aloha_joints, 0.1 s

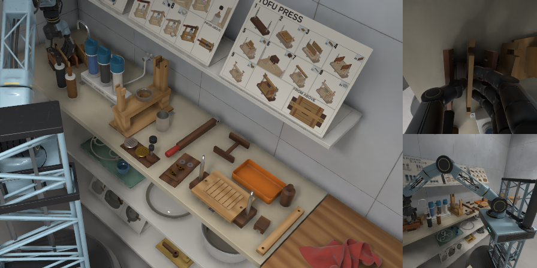R joints 11 51 -2 77 -4 50 66, 849 -191 67, 1 -8 -100, 26 -96 8, 4, tips 0 -15 175, 30 13 177, 0 13 178, -30 13 177. Torso joints 479. Camera -1097 -153 1422, 66 -27 -70, -30 -95 9
[0.194, 0.895, -0.028, 1.352, -0.072, 0.866, 1.145, 0.03, 0.000, -0.015, 0.175, 0.030, 0.013, 0.177, 0.000, 0.013, 0.178, -0.030, 0.013, 0.177, 0.479]

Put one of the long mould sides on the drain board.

[0.192, 0.867, -0.030, 1.356, -0.070, 0.890, 1.144, 0.00, 0.000, 0.006, 0.165, 0.030, 0.003, 0.173, 0.000, 0.001, 0.174, -0.030, 0.003, 0.174, 0.479]
